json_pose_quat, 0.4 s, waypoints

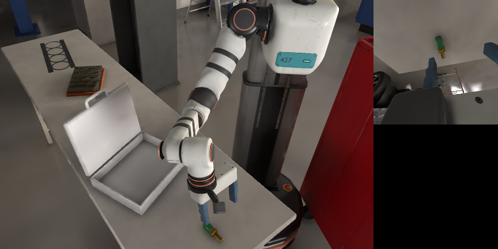R 526 -237 818, 17 14 -98, -72 69 -3, 96. Camera 974 -243 1505, -76 -8 -64, -11 99 0
{"arm": {"position": [0.526, -0.237, 0.818], "rotation": [0.106, -0.391, 0.914, 0.032], "gripper": 0.096}}

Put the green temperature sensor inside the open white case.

{"arm": {"position": [0.534, -0.231, 0.774], "rotation": [0.107, -0.391, 0.913, 0.032], "gripper": 0.046}}
